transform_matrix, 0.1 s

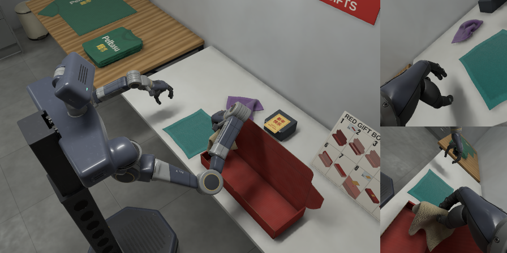R 541 -150 192, 1 1 -100, 0 100 1, 6, tips 15 31 126, 24 52 126, 6 53 126, -10 43 56, -22 42 51. L 490 236 143, 9 -1 -100, -100 0 -9, 50, tips 15 -14 124, 24 -80 126, 7 -80 125, -10 -41 66, -22 -39 60. Base. Camera -96 -964 1382, 35 57 -74, 81 -58 -7
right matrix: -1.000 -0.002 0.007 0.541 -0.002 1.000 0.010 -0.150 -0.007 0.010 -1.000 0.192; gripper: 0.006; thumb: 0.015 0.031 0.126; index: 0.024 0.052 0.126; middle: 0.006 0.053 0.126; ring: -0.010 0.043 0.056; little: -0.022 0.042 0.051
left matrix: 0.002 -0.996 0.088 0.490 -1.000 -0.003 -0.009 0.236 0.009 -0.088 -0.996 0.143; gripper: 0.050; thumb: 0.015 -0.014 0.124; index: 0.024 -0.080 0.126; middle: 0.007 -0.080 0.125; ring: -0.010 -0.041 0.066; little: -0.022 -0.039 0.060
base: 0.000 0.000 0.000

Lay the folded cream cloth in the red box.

right matrix: -1.000 -0.002 0.004 0.541 -0.002 1.000 0.002 -0.162 -0.004 0.002 -1.000 0.154; gripper: 0.000; thumb: 0.016 0.052 0.119; index: 0.021 0.042 0.122; middle: 0.006 0.044 0.122; ring: -0.011 0.042 0.056; little: -0.021 0.041 0.052
left matrix: 0.002 -0.996 0.087 0.490 -1.000 -0.003 -0.010 0.236 0.010 -0.087 -0.996 0.143; thumb: 0.015 -0.015 0.124; index: 0.024 -0.079 0.126; middle: 0.007 -0.079 0.125; ring: -0.010 -0.041 0.065; little: -0.021 -0.039 0.060
